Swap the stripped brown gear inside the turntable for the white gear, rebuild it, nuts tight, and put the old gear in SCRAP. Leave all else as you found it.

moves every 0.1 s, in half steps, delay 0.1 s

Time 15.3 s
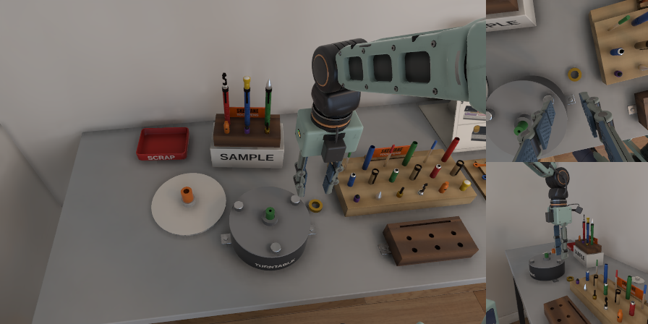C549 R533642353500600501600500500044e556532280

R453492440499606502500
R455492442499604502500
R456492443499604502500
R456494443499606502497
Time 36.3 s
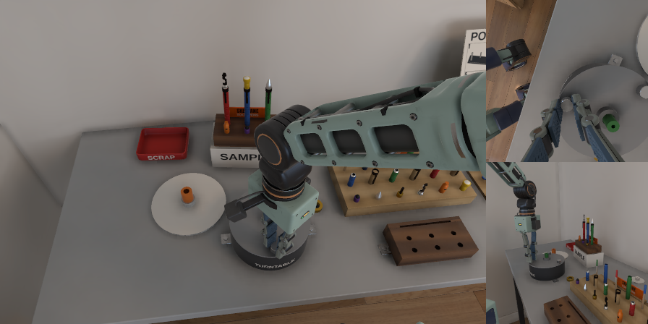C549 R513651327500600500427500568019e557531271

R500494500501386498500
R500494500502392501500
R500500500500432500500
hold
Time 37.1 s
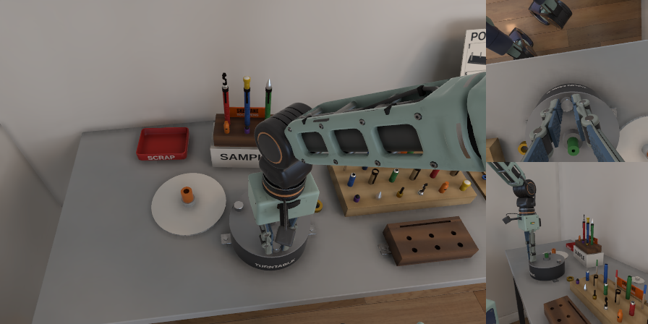C549 R513650328500600500402500480019e557530270

R502454504500558500500
R510448519500580500500
R516458537498592499500
R520474551497600500500
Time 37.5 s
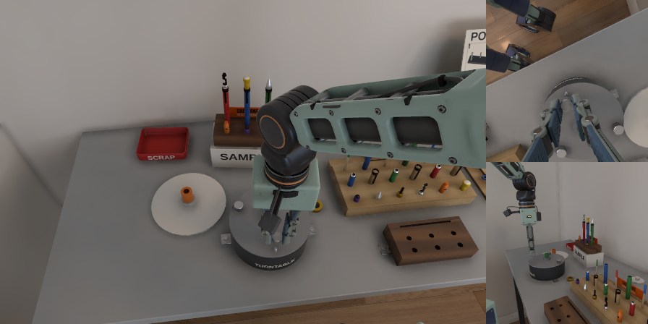C549 R513642329500600501402500517019e560530267

R522488558500604500500
R524496559500602500500
R527498561500602500500
R525500560500600500500
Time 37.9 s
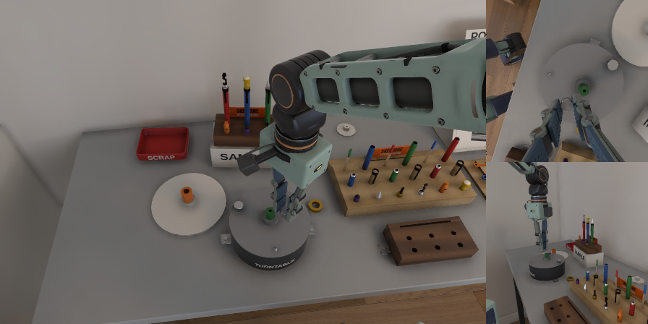C549 R519638343500600499449500586019e556531274

R525504560501604498500
R525510560501604498500
R524514559500602500500
R525518557502602501500
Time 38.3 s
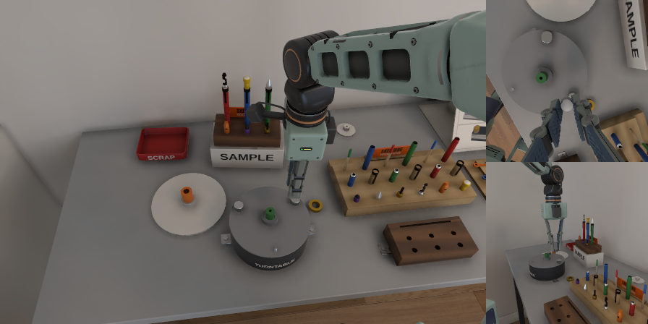C549 R524639354500600499514501599019e553532281

R525520555503602500500e487514541
R521526549500602500500
R518534547500602500500
R516542540501602498500
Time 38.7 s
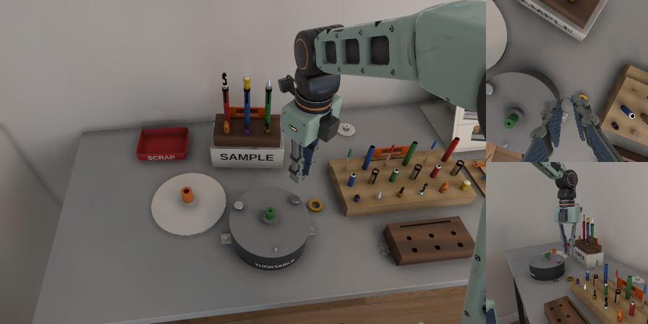C549 R529644366500600499580501560019e549536290

R514546533503600500500
R513554529502602501500
R511558525500604500500
R509558518500600500500
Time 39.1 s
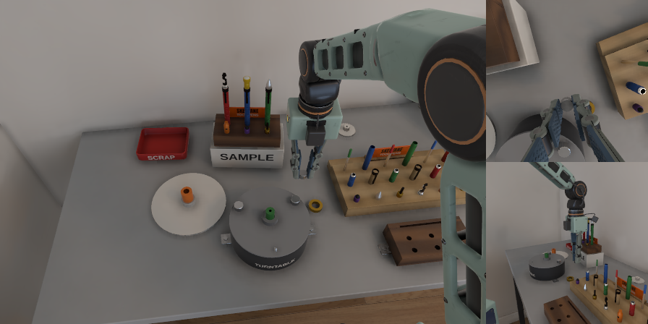C549 R533656375500600500598500478019e541542301

R505556509501588498500
R503544503501560498500
R500528500502526501517
R500512500502508501500
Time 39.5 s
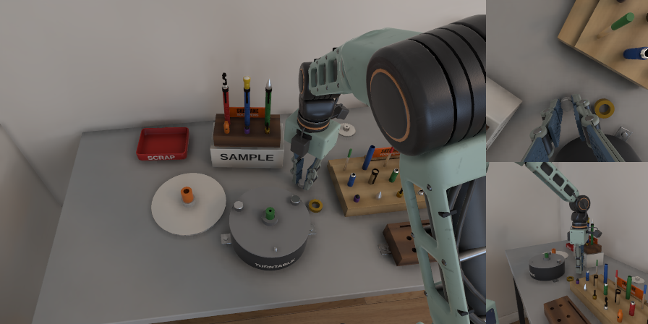C549 R533666376500600500572500431019e537546305

hold
hold
hold
hold
R500478500500514500500
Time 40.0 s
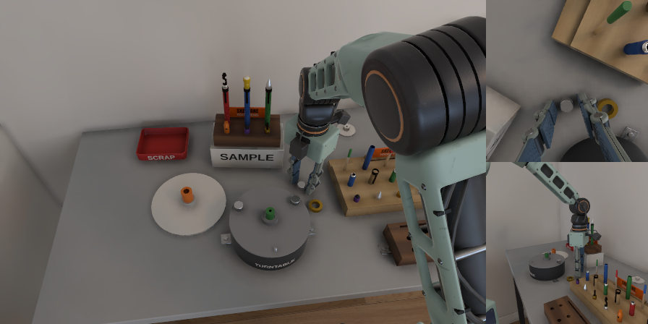C549 R533667377500600500571500429036e536546306

R500454497500532500500
R495428488500556500500
R491418477500576500500
R487422463500588500500
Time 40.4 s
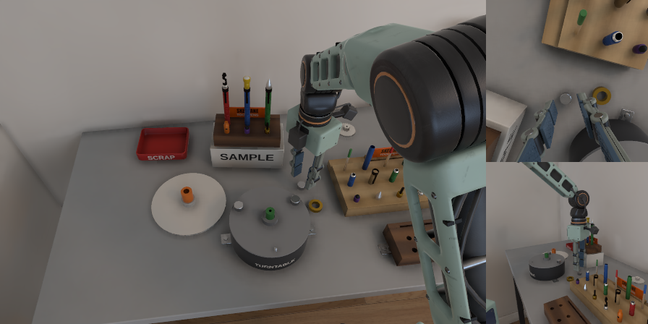C549 R533658375500600500552500414036e537543300

R483436449500592500500
R477458434499592502500
R473480426497588500500
R479502441498570499500
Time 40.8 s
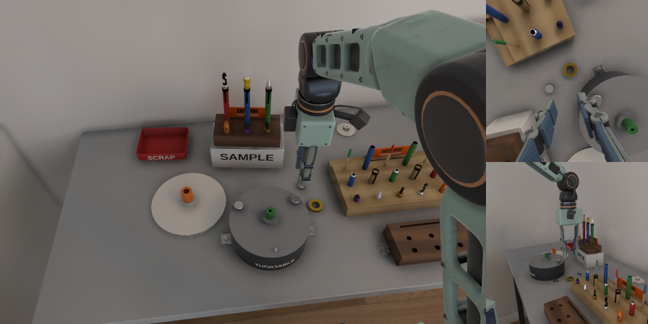C549 R529644364500600501486501401036e540536285

R485514459498552499500
R492512478499530502500
hold
hold
